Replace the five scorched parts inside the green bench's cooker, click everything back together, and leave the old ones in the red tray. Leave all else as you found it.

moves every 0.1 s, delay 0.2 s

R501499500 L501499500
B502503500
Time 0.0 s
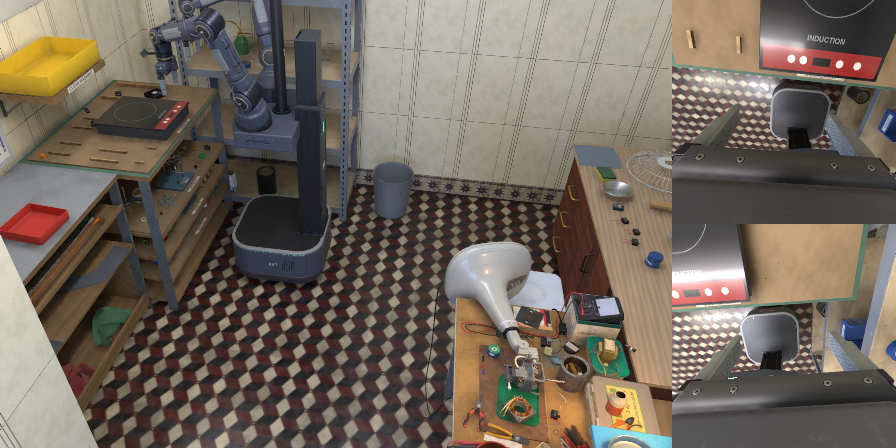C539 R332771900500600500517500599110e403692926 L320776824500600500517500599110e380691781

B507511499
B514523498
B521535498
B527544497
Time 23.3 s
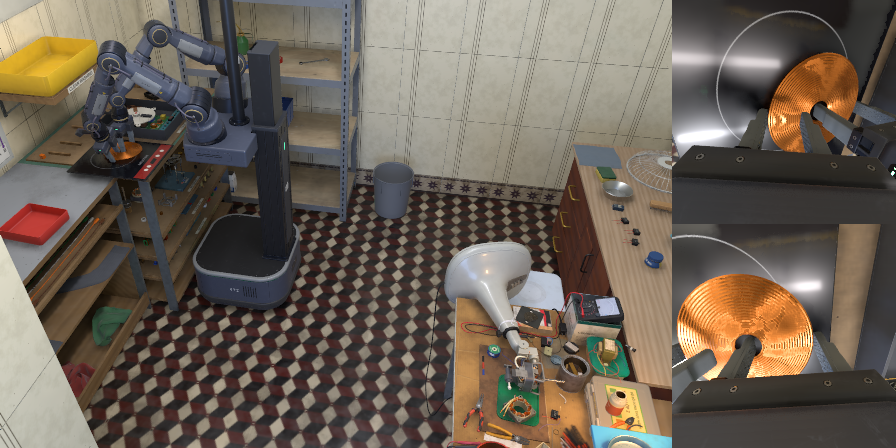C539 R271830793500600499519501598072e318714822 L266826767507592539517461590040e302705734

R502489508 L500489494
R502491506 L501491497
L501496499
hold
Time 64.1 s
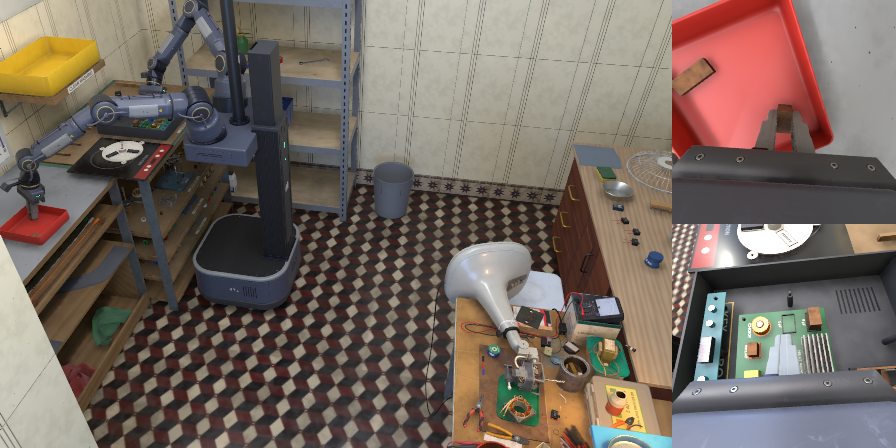C539 R280820852487571430402500519000e338722914 L217833672482598490425493565022e290745715

hold
L501492501
R500500500 L501484501
R499500500 L501476501
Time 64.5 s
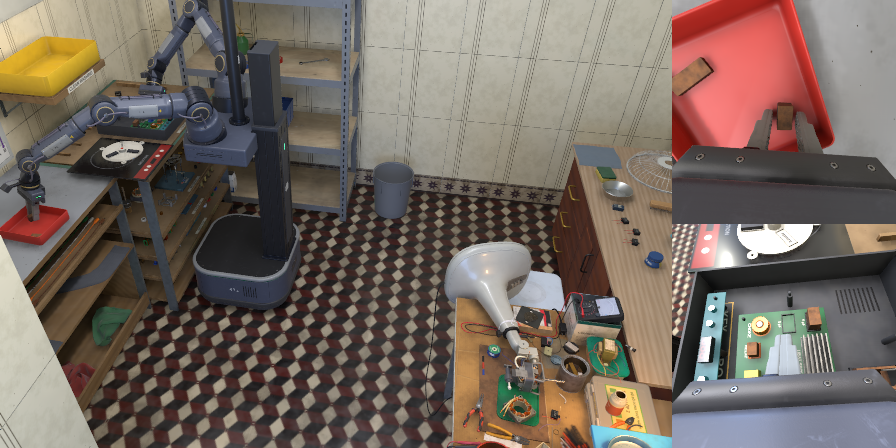C539 R280820852487571431402500519000e338722914 L217833672482598490425493566028e290745715

R498500500 L501473501
R498499501 L503473508500504499500
R498499501 L508477522499510498500
R498499500 L512478537498516497500
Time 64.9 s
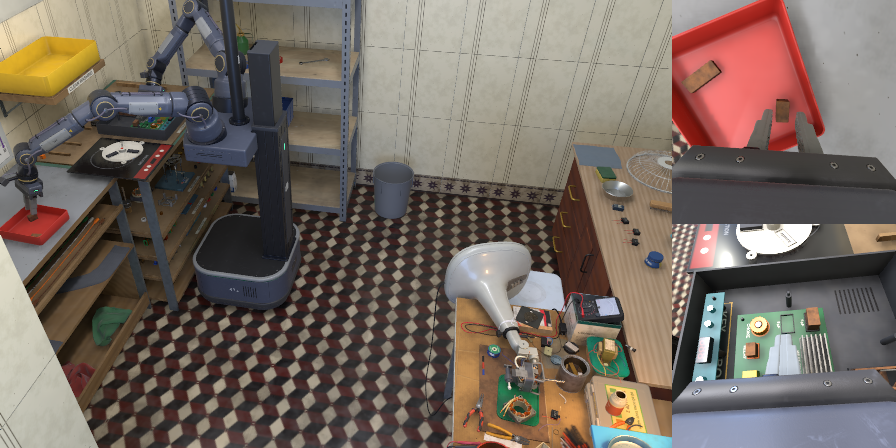C539 R280820852487571430402500519000e338723914 L217824672482598490425493566028e291737716

R498500500 L514480547497520497500
R498500500 L515485552497522496500
R497499500 L516490556497523496500
R497499501 L517494556498523496500
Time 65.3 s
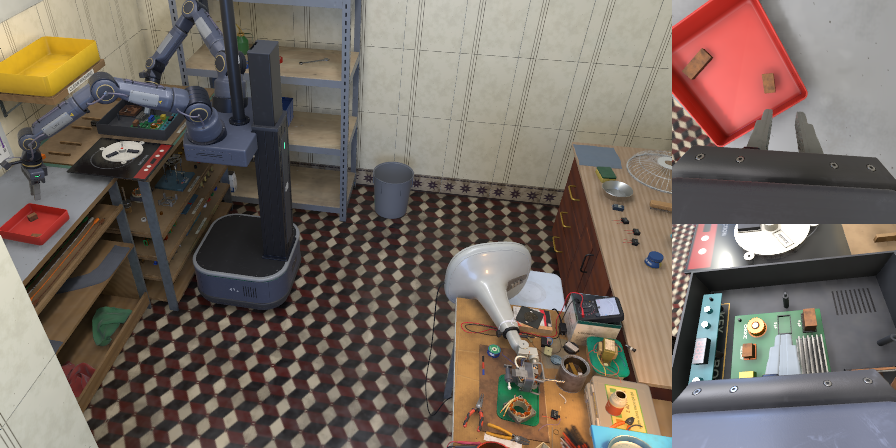C539 R278820852487571430402500519000e337723914 L221816688483598491442498582028e295720724

R497499501 L517497557498524496500
R497499500 L517499555498524496500
R496499499 L517500557498525496500
R496499500 L517499556498525496500
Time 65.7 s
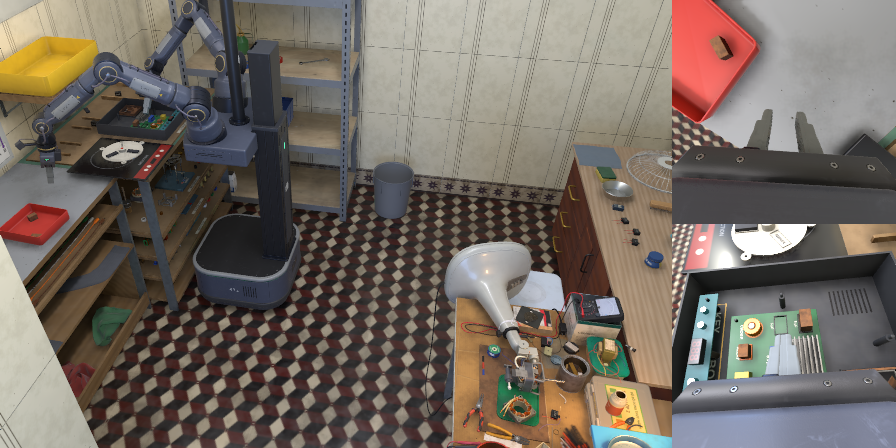C539 R277820852487571431402500519000e336723913 L228814711486599492473504596028e298709732

R496499500 L517499556498524496500
R496499500 L517499557498524496500
R496500500 L517499556498524497500
R496500500 L516500556499525497500
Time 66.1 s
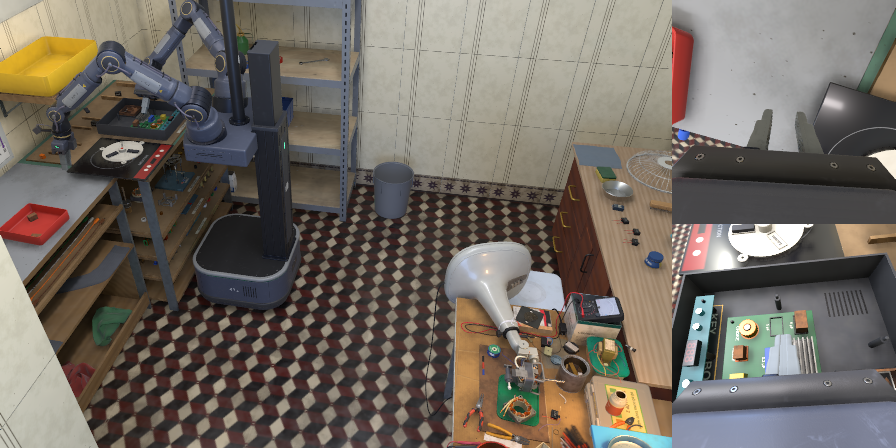C539 R275820852487571430402500519000e335724913 L235814734489599493508508599028e301704740

R496499500 L517500556499524497500
R497498500 L517500555499524497500
R497499499 L517499555499524497500
R498499499 L516499555499524497500
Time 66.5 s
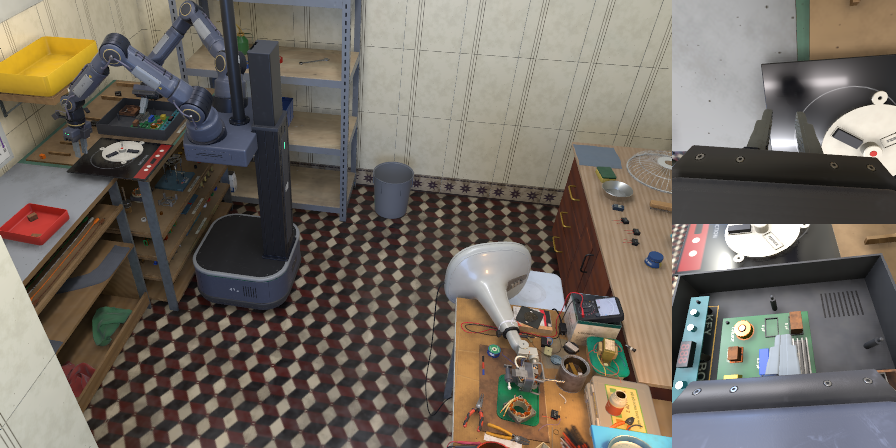C539 R272820852487571430402500519000e334724912 L242814760491599495546509589028e302701748

R497499499 L516499556499524497500
R497499500 L517500555500524497500
R498499500 L517500555500524497500
R498499500 L517499556500525497500
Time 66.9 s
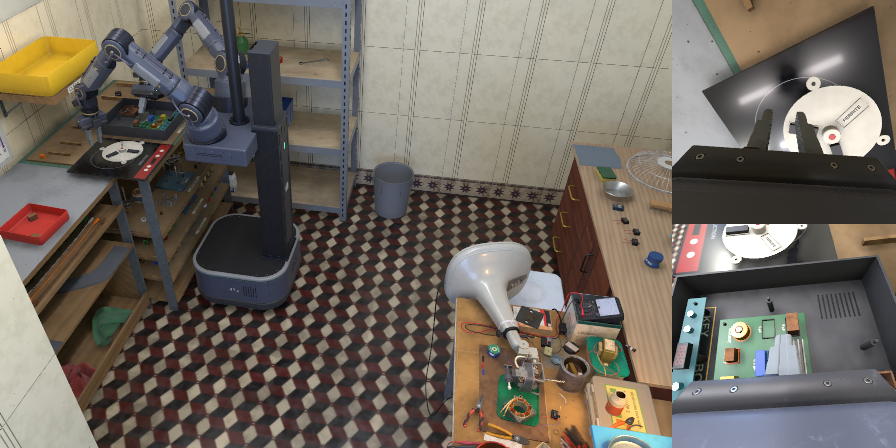C539 R271820852487571430402500519000e333725912 L249814782493600496573507568028e302701757

R498499499 L516499555500524498500
R498500499 L516500555500524498500
R499500499 L517500555500524498500
R499499499 L517502555501524498500
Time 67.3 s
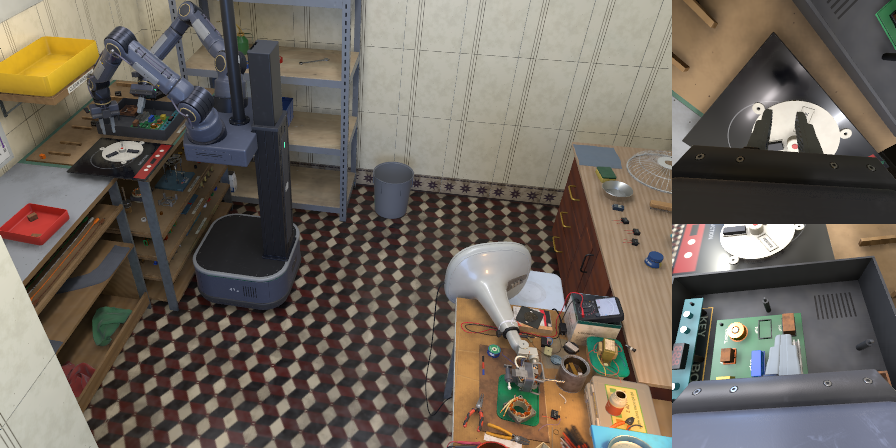C539 R270820852487571430402500519000e332725912 L254814803496600497590505543028e301704767

R499499499 L516505555501525498500
R499499499 L516509554501524498500
L516514553501523498500
R500499500 L514515545501520498500
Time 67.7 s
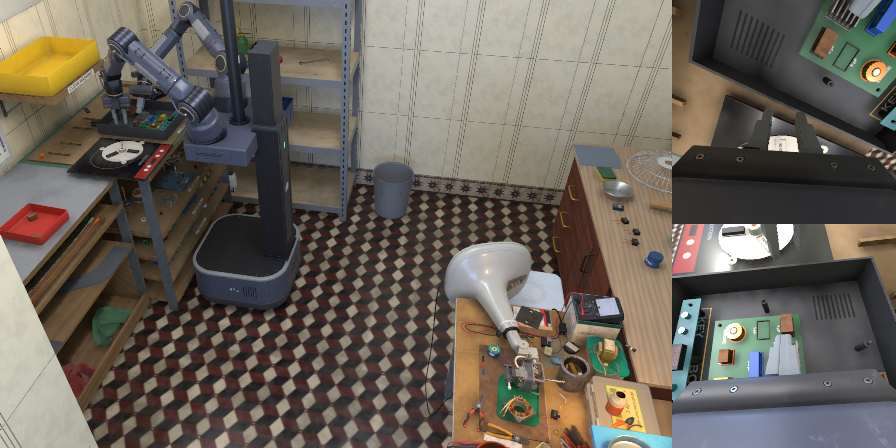C539 R269820852487571430402500519000e332725911 L262816828498600499600502505028e299710778

R499499499 L511513534501516499500
L507508520501509500500
L503503508501504500500
hold
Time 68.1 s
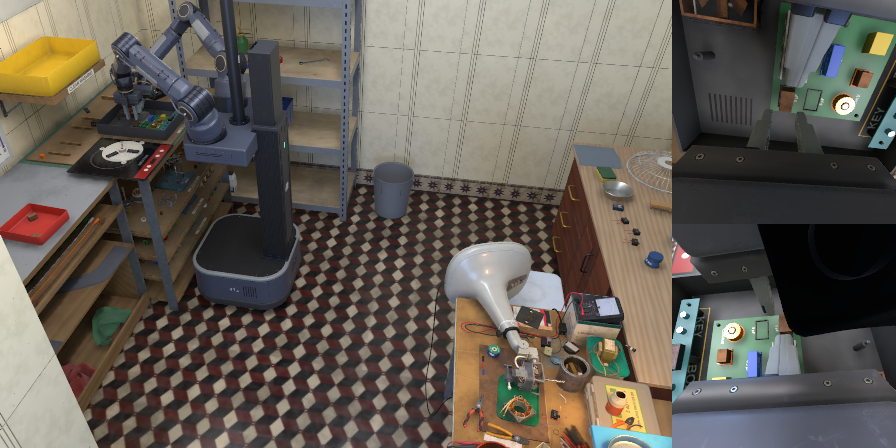C539 R269820852487571430402500519000e332726911 L266822843500600500598500482028e298717787

hold
hold
hold
hold
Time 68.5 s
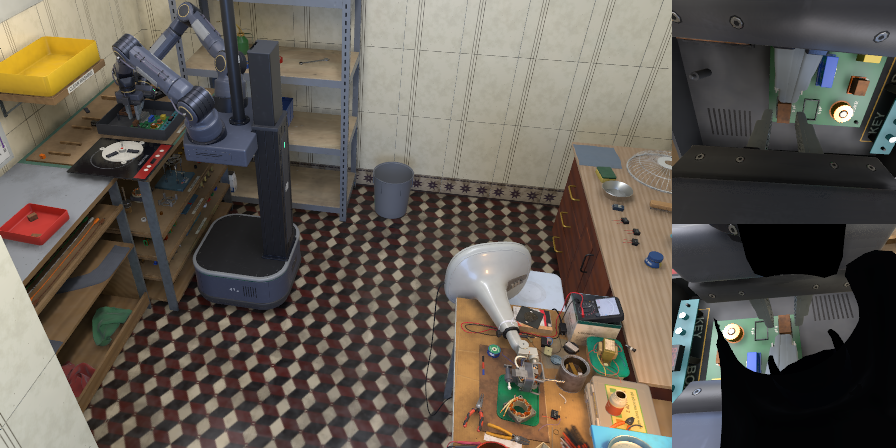C539 R269820852487571430402500519000e332726911 L267822844500600500598500481028e298718788

L501499499
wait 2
R501504496 L501504499
R501509495 L501509499
R501512496 L501511498
R501512500 L501510498
R501511502 L501509499
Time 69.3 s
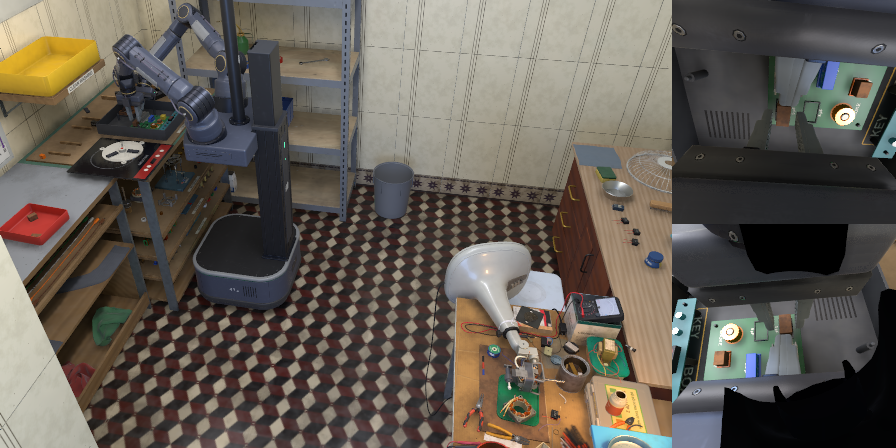C539 R269823851487571430402500519000e330728911 L267825844500600500598500481028e297719788

R502514503 L501508499
R502514503 L499505499
L499502499
hold
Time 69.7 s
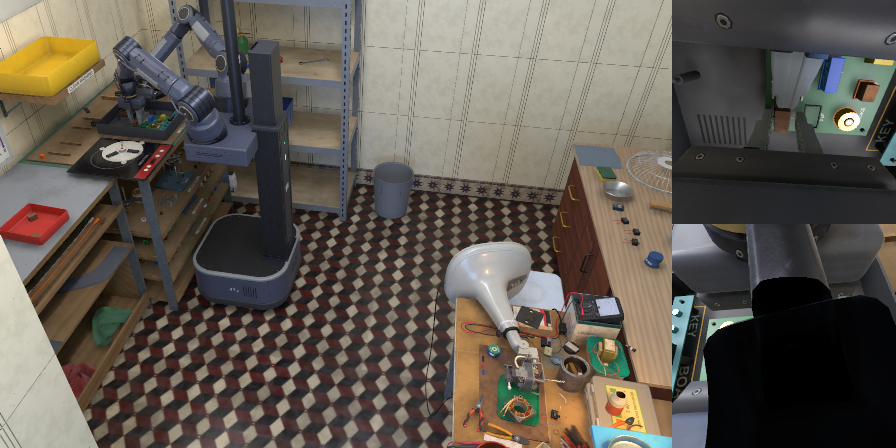C539 R269823852486569429402499518000e331730913 L267828843500600500598500481028e296722789

R501514501
L501499500500500500471
hold
hold
hold
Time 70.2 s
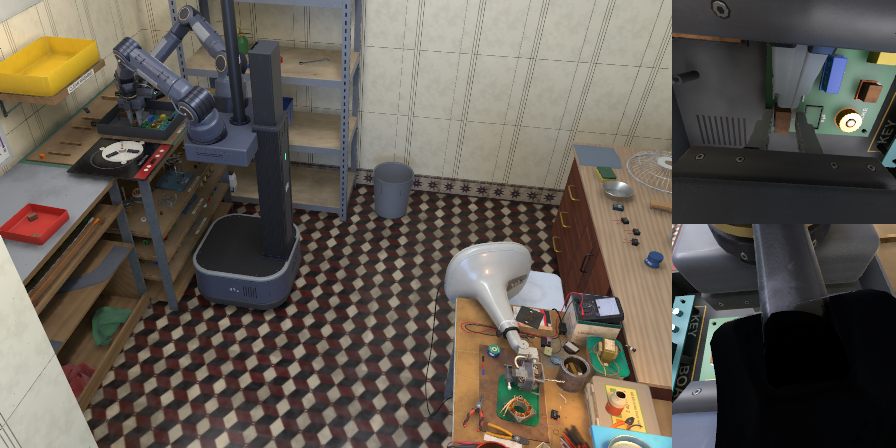C539 R269823852487569429402500518000e331730913 L267828844500600500598500481028e296722789

hold
hold
L502498499
L501494499
L501489499
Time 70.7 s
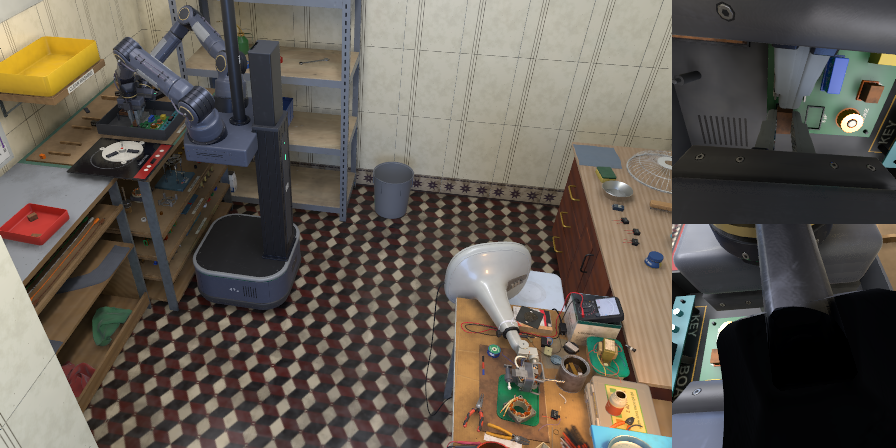C539 R269823851487569428402500518000e331730913 L267828844500600500598500481017e296722789

L501485499
L501483499
L501492499
hold
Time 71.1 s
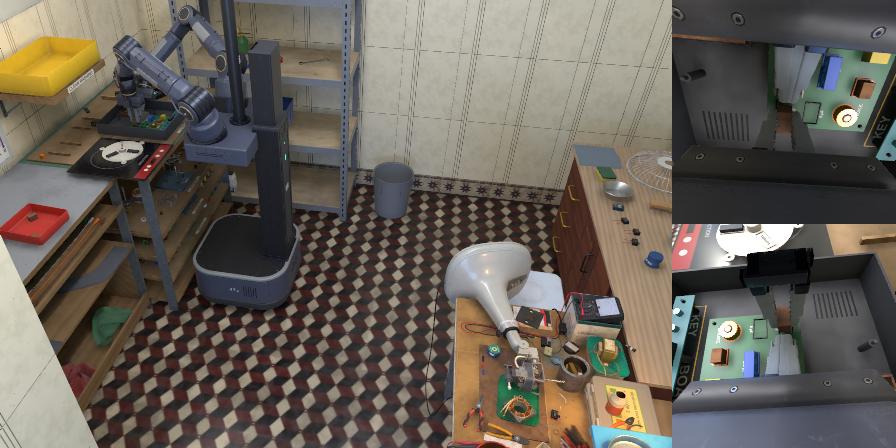C539 R269823852487569429402500518000e331730913 L267824843500600500598500481017e297719788

hold
L500500500
hold
hold
L499500500
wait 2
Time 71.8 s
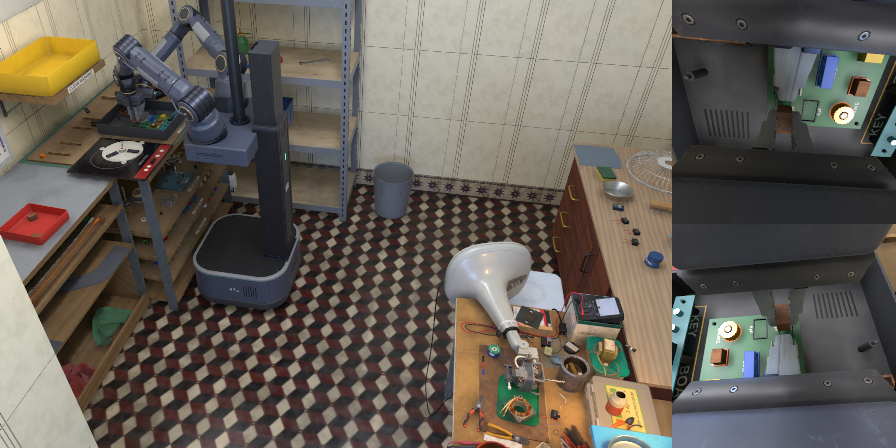C539 R269823852487569429402500518000e331730913 L267824844500600500598500481017e297719788

L500500500
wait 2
R501514501503501499500 L498492492499500501500
R501513501 L495484482499500502500
L490480466498499504500
R501512501 L486482453496498505500
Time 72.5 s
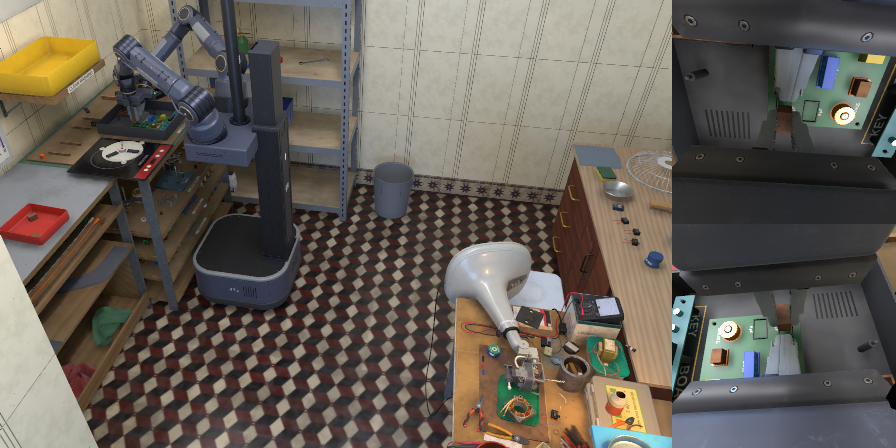C539 R269823852487569429402500518000e331730913 L266822842499600499598500481017e298716786

L484485445496494506500
R501511501 L484490444496491507500
R501510501 L484494444497487507500
R501509501 L484497443498484508500
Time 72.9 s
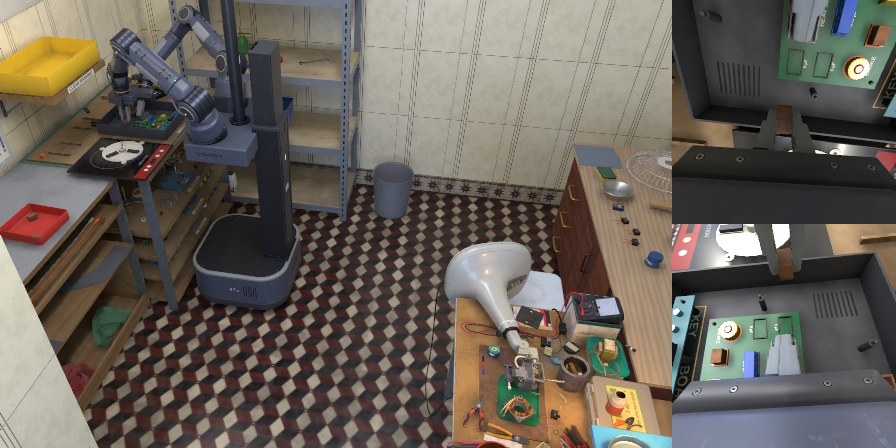C539 R269823852487569429402500518000e331730913 L260815823492600495599507486017e301707775

L484498442498482508500
R501508501 L484499443498482508500
R501507501 L483499443499481509500
R501506500 L484499443500481509500
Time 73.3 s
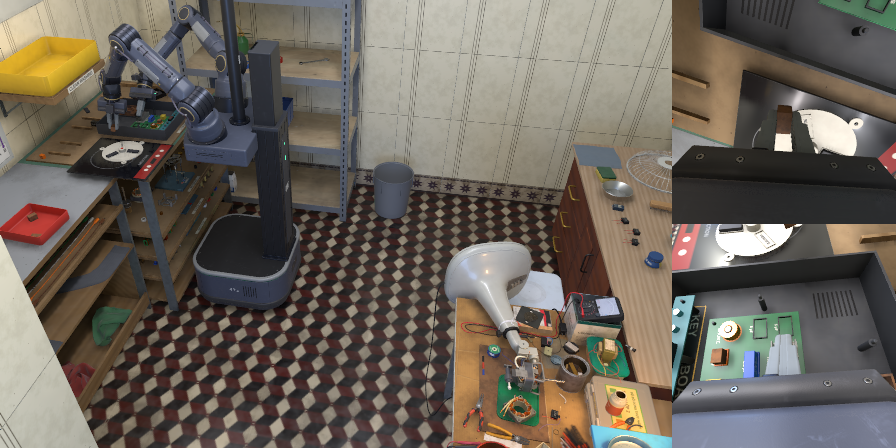C539 R269823852487569429402500519000e331729912 L254814800483598489598518508017e304701768

R501505500 L485499443501480509500
R501504500 L485499444502479508500
R501503500 L485499444504478507500
R501502500 L485499443505476507500
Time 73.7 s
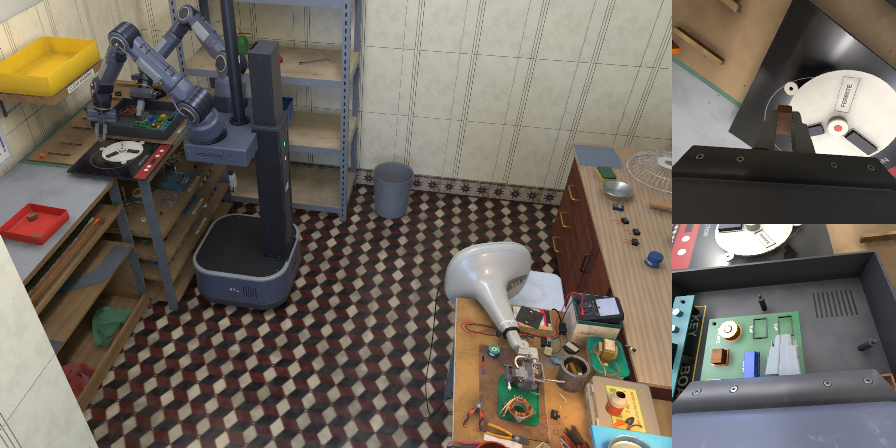C539 R269823852487570430402500519000e331729912 L247814777475595484589529534017e306698762

R501501500 L485499443506474506500
R501500500 L486499444507473506500
R501499500 L486500446508474506500
R501498500 L486500444508473506500
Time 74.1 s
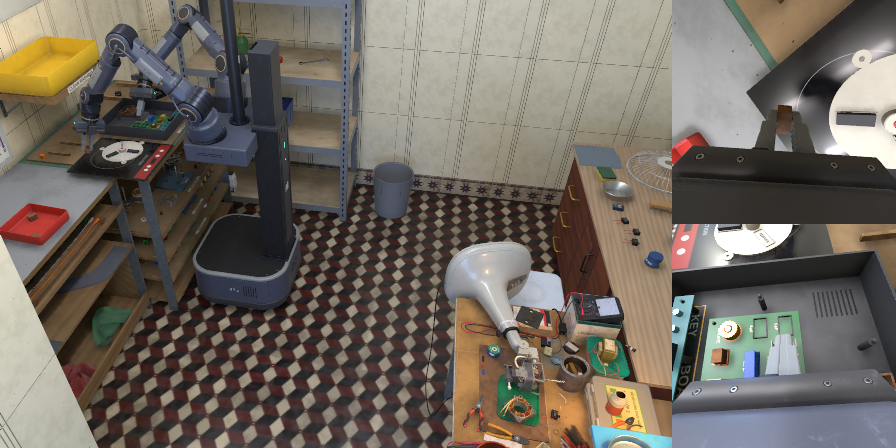C539 R269823852487570430402500519000e331728912 L239814752472594482566532568017e305698753

R501497500 L486500445507473506500
R501497500 L486499443507473506500
R501497499 L486499444508473506500
R501497499 L486500443508473506500
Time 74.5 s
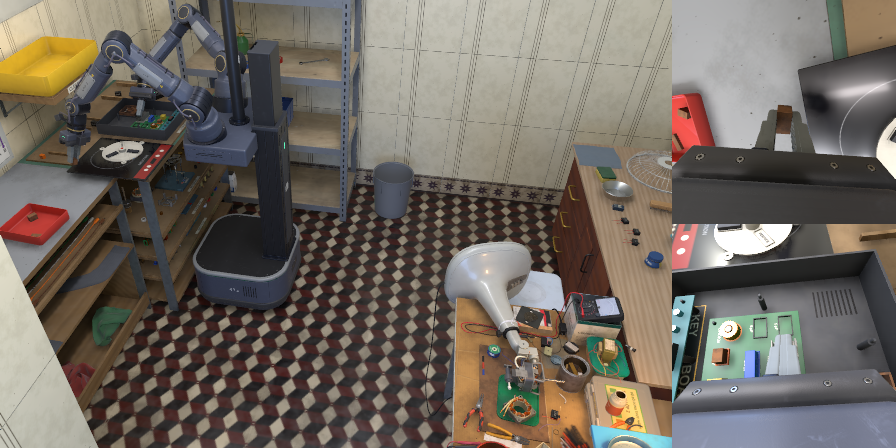C539 R269823852487571430402500519000e331728912 L234814732472594482537528589017e303701742

R501497499 L486500445508474506500
R501498500 L486500446508474506500
R501498500 L486499446508473505500
R501498500 L486500445508473505500
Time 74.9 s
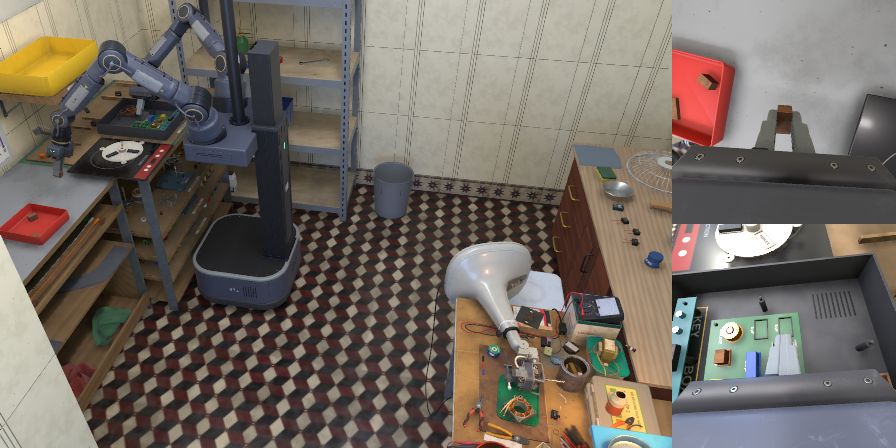C539 R269821852487571431402500519000e331727912 L226814707471594482494517598017e301707731

R500497500 L486501445508473506500
L486503445508473506500
R501498500 L486508445508473506500
R501498500 L487513447508473506500
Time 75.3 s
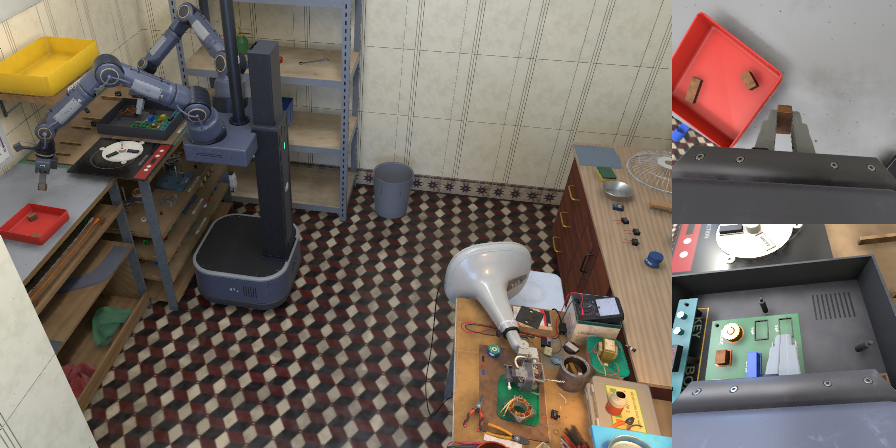C539 R269821852487571430402500519000e331726911 L221814687471594482460506592017e298717721

R501498501 L488518451507474506500
R501498501 L489520456506476505500
L493525471504485503500
R501498500 L497526487502493502500
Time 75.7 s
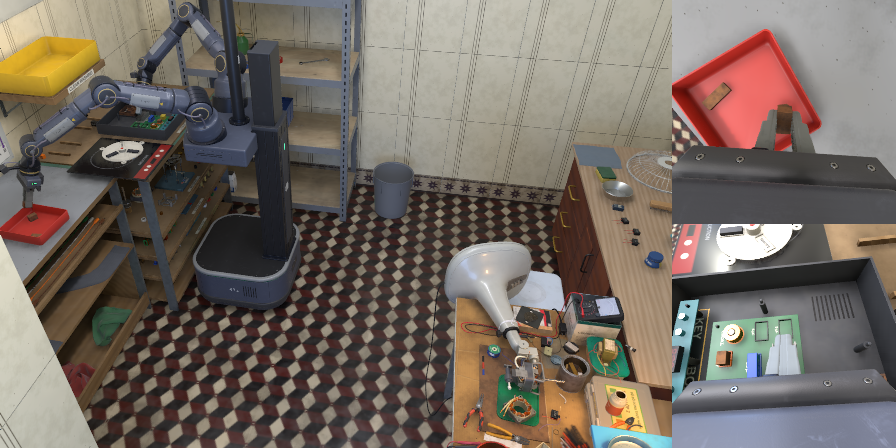C539 R269820852487571431402500519000e332726911 L215820666472594482429492570017e293736712

L499524498
L500520501
L500512501
hold
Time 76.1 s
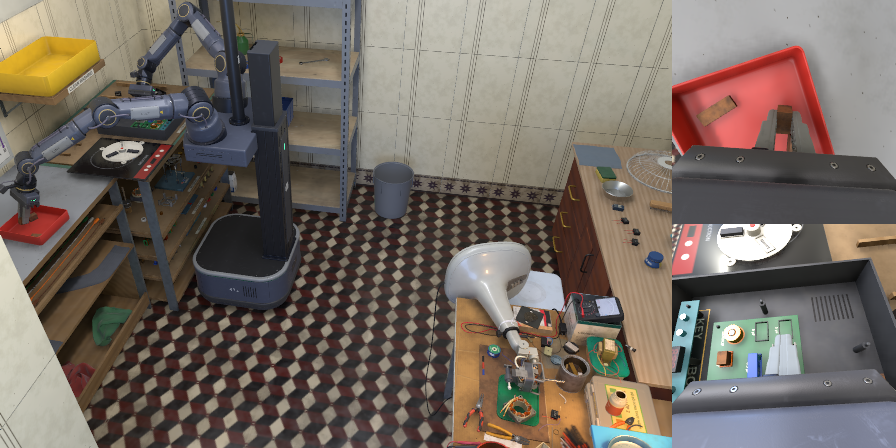C539 R269820852487571431402500519000e332726911 L214831660472594482423489562017e292748710

hold
R501499500
L502503501500500500510
hold
hold
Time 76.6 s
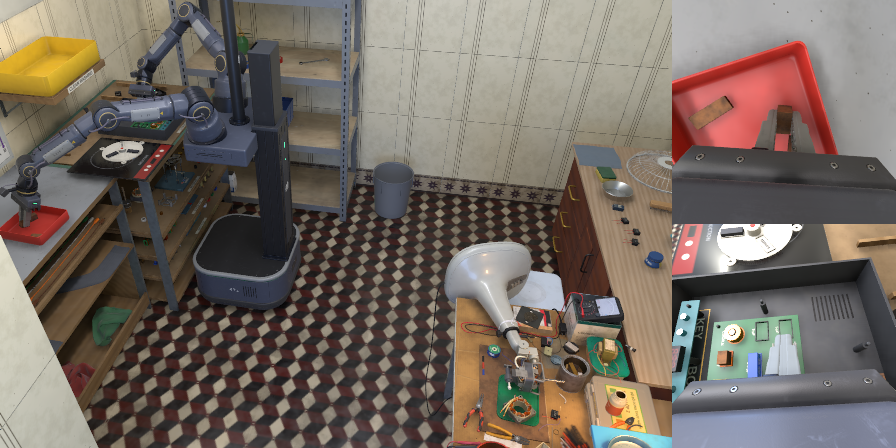C539 R269819852487571430402500519000e332725911 L213832660471594482423488562017e292748710

hold
hold
L501499500
L501496500
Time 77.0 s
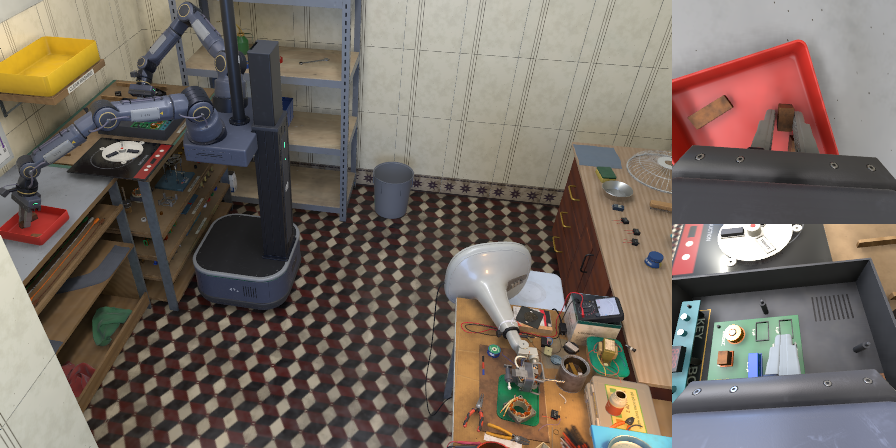C539 R269820852487571431402500519000e332726911 L214834660471594482423489562027e292749710

R502500501 L501488500
R503500501 L501479500
R505500502 L502473501
R505499502 L503473504500501500500
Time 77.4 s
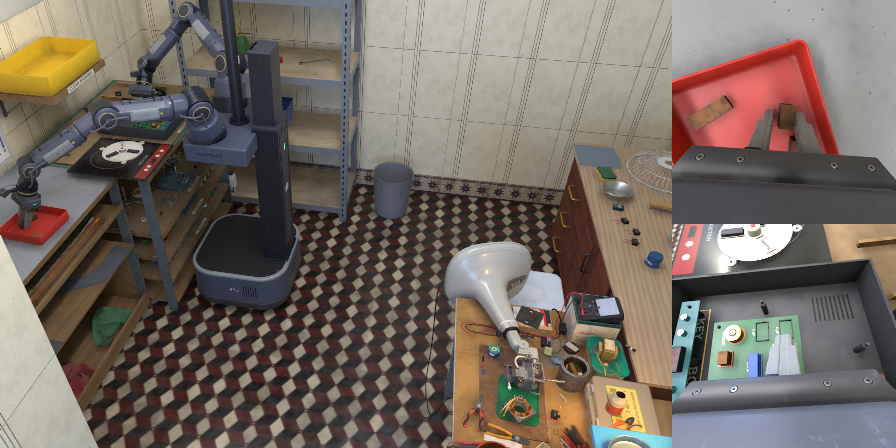C539 R269820852487571431402500519000e332725912 L213830660471594482423489563027e292746710

R506499502 L507478516499506498500
R506500501 L513485531498512496500
R507500502 L519488545497517495500
R507500502 L522489552497520494500
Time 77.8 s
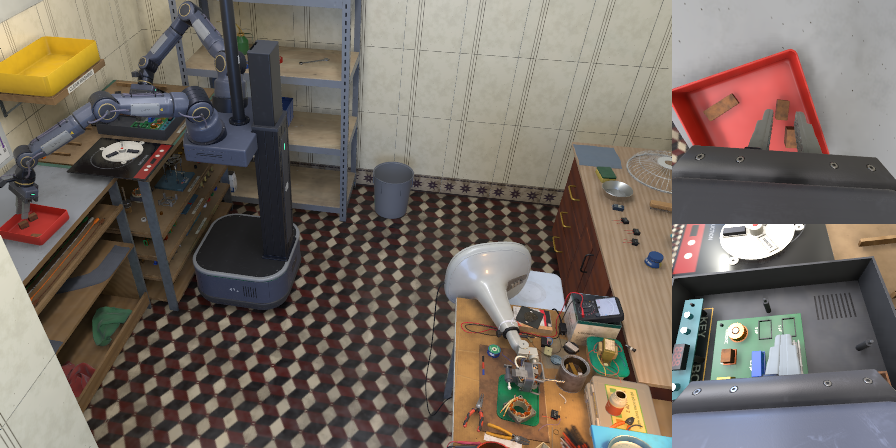C539 R271820852487571431402500519000e333725912 L216821666472595483428491569027e294734713

R507499503 L523490554497521494500
R508500502 L523490555497521494500
R509500502 L523491554497521494500
R509499502 L523491554497521494500
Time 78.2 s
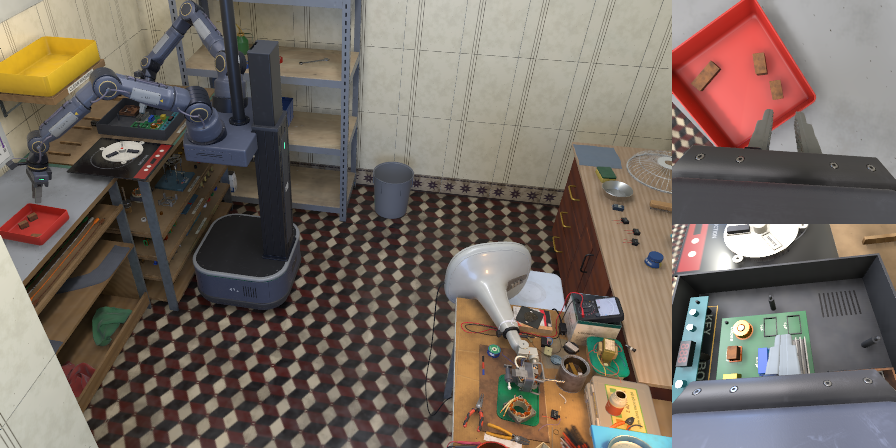C539 R273820853487571431402500519000e335724913 L224818685475596485447499585027e298716721

R509499503 L524493555498521494500
R509500503 L523494554498521494500
R509500502 L523496554498521495500
R510500502 L523497555498522495500
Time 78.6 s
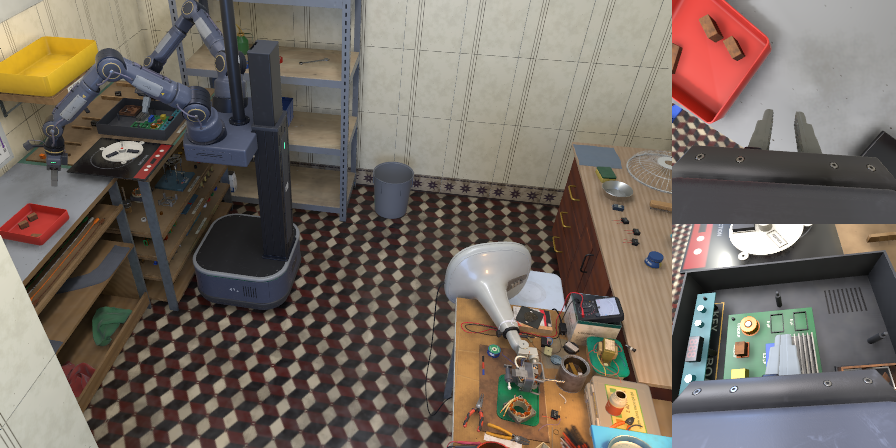C539 R277820854487571430402500519000e337723914 L233815706478597488474506596027e303705729

R510499502 L523499553499521495500
R510499502 L522499554499521495500
R510499502 L523500555499522495500
R510500502 L523500554499522496500
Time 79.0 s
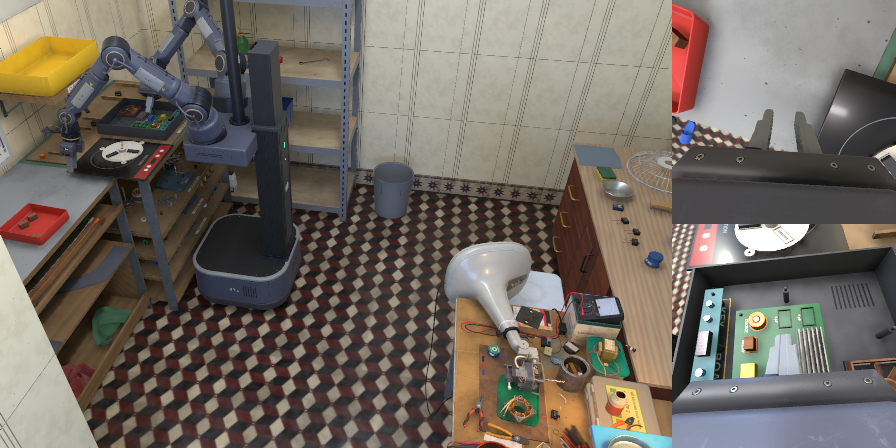C539 R280820855487571431402500519000e340722916 L242814729482598492505509599027e307699737

R509500502 L523500554499521496500
R509500502 L523499555500522496500
R509500502 L523499554500522496500
R510499502 L524500554500522497500
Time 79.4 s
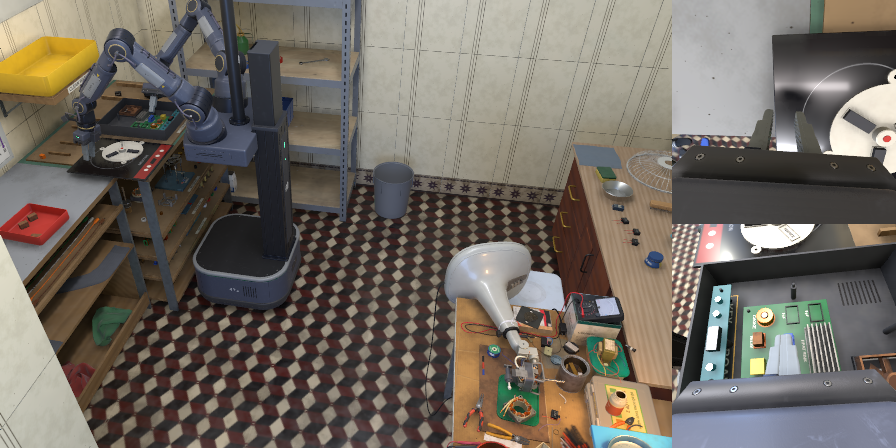C539 R284820856487571430402500519000e342722917 L251814751486599495535510593027e309695744

R510499502 L523500553500521497500
R509500502 L523500554500522497500
R508500502 L523499554500522497500
R508500502 L523500553501522497500
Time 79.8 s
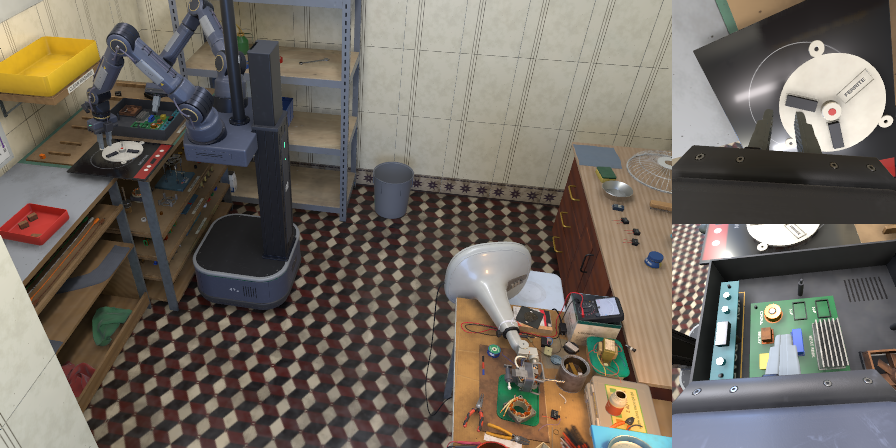C539 R288820857487571430402500519000e345721918 L262814776490599499566508575027e310694752

R508499501 L522500553501522497500
R507499501 L522500552501522498500
R506499501 L523500554502522498500
R506500501 L524502554502522498500
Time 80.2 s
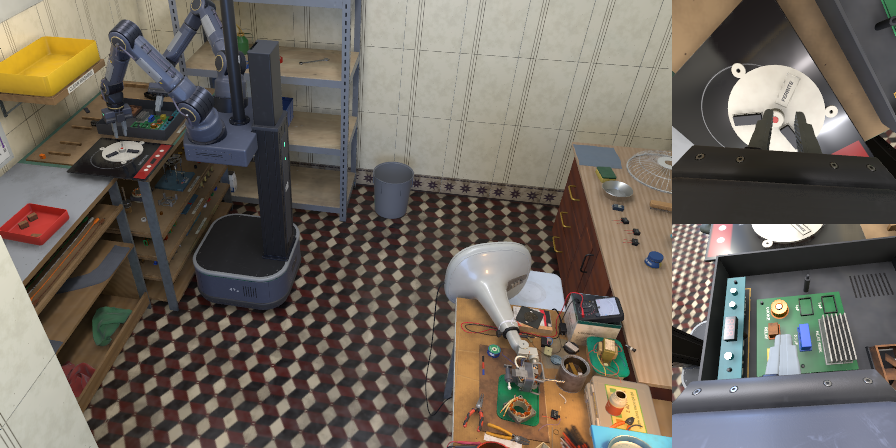C539 R291820857487571430402500519000e347720919 L271814798493600502586505550027e309695760

R506500500 L522505553502521498500
R505500500 L522507553502522499500
R504499500 L522509552502521499500
R504499500 L523510552502521499500
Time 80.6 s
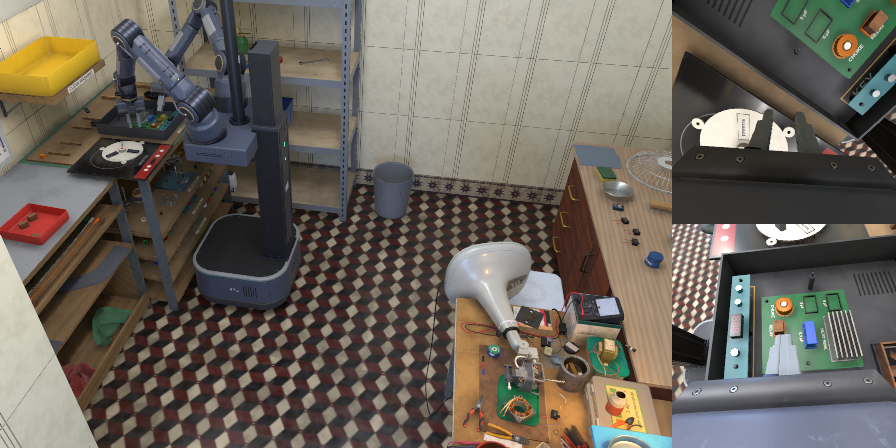C539 R293820858487571430402500519000e348720919 L279816818497600505597502525027e306699771

R504499500 L522510552503521499500
L521509548503520499500
R502499499 L517507539502516499500
R502499499 L513505528502512500500
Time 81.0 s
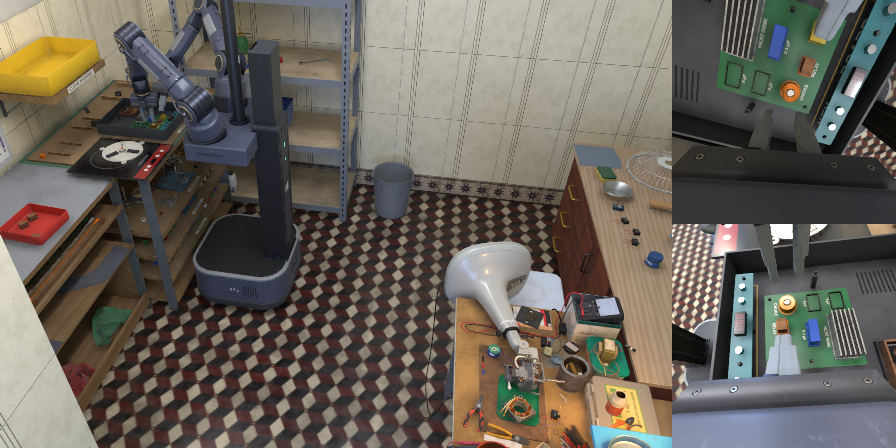C539 R294820858487571430402500519000e349720919 L288820839500600508600500495027e304706783

L506503514
L502501503501502500500
R501500499
hold
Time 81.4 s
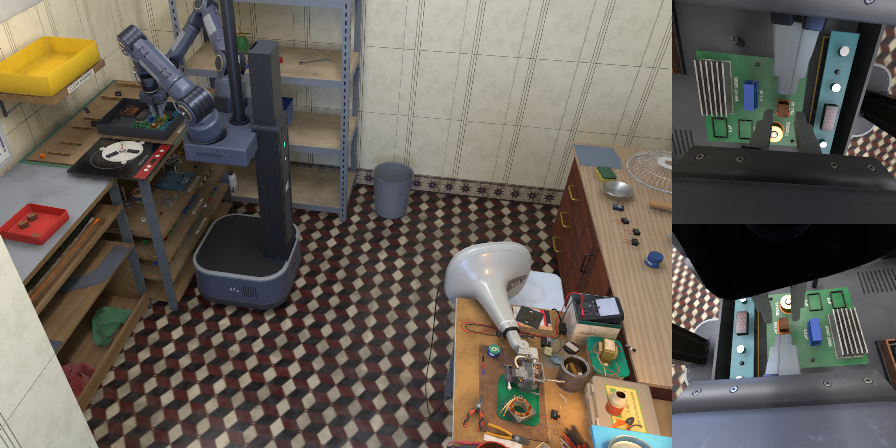C539 R294820858487571430402500519000e349719919 L292822849502599510598500481027e304710788

L501499499
hold
L501498499
L501498498
hold
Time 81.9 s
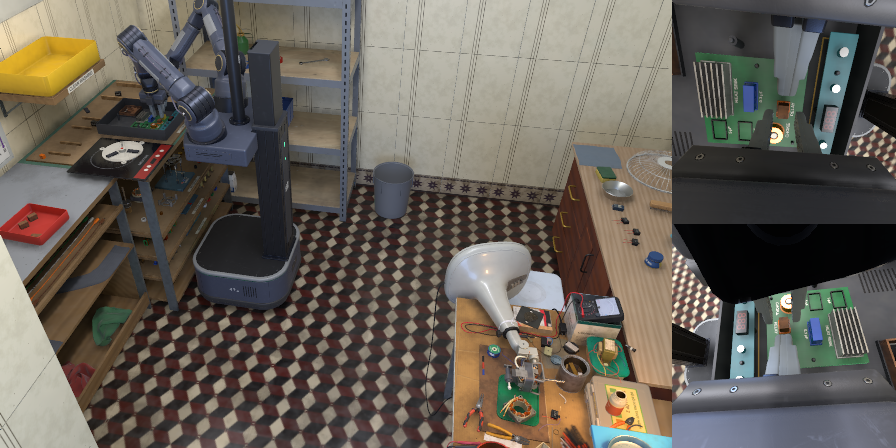C539 R294820859487571430402500519000e349720919 L292822849503599510598499481027e304710788

hold
hold
R500504497 L501504499
R500509495500499500500 L501509499500499501500
R500512496 L501512500
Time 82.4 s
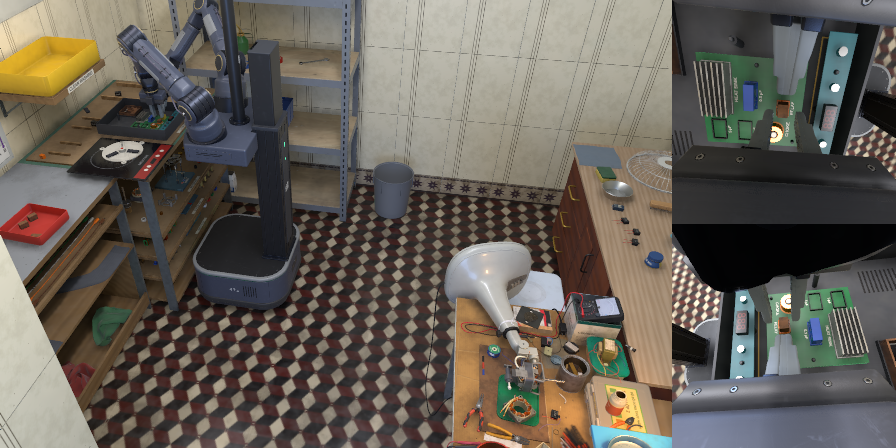C539 R294820858487571430402500519000e349720920 L293822849503599510598499481027e304710788

R501512499e493508500 L501510500
R502511501 L501508500
R502513502 L501507500
R501514503 L500505500
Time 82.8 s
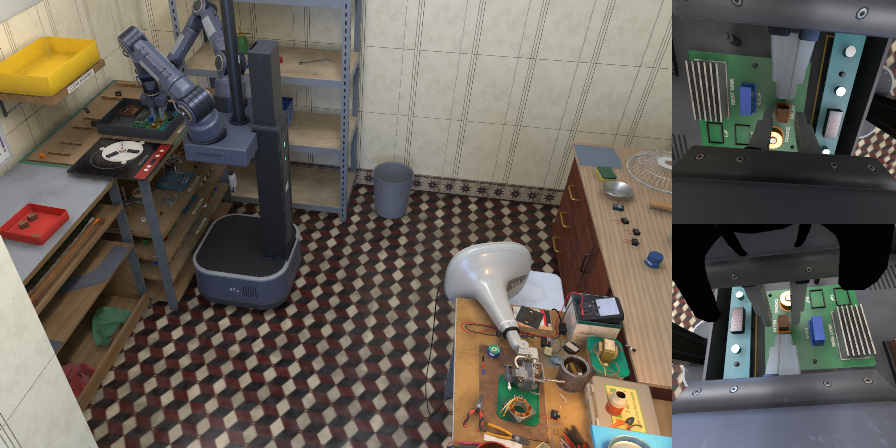C539 R294824858487570430402500518000e347723920 L293826849502599510598500482027e303712790

hold
hold
hold
hold
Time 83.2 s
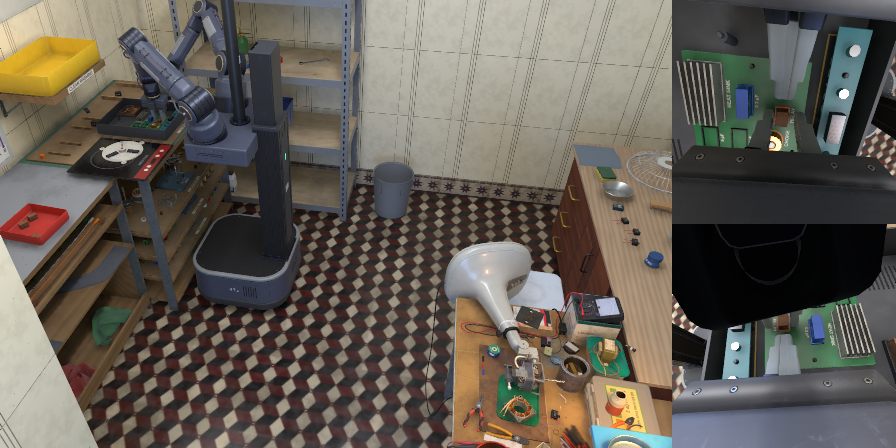C539 R294824858487569429402500518000e347724921 L293828849502599510598500482027e303713791

hold
L500499500
L499499500
hold
L500499500
hold
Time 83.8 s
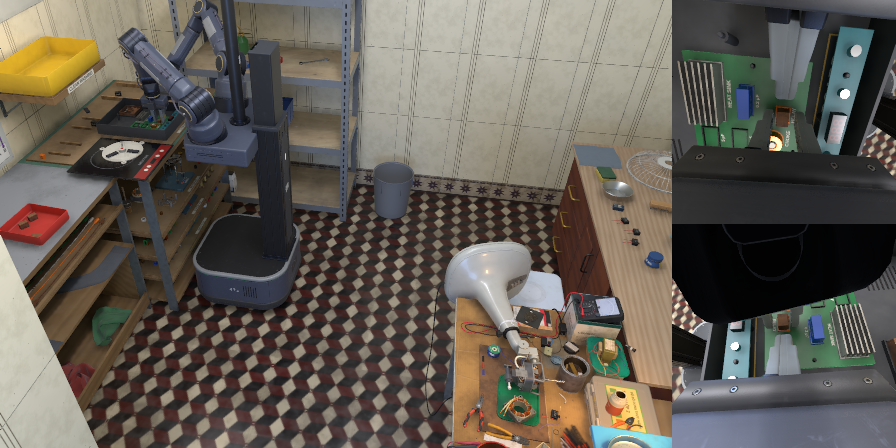C539 R294824858487568428402500518000e347724921 L293828849502599510598500482027e303713791

hold
L500499500500500500473
hold
hold
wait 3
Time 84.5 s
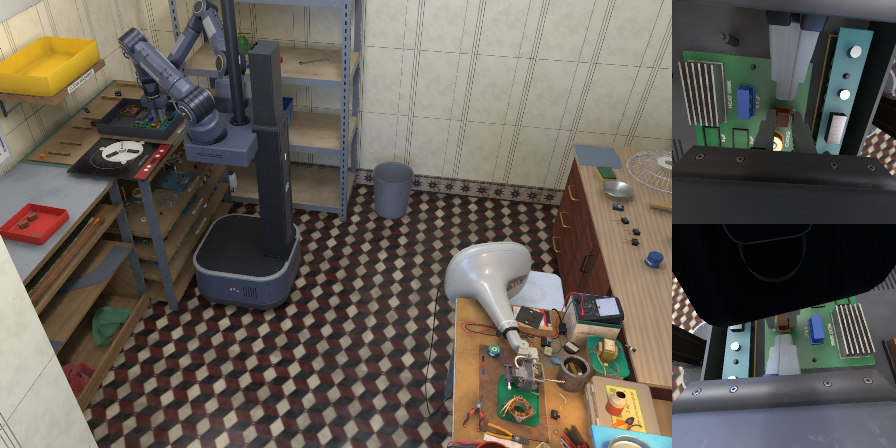C539 R294824858487568428402500518000e347724921 L292828849501599510598500482014e303713791

L501497499
L501493499
L501488499
L501483499
L501486499
L500495499
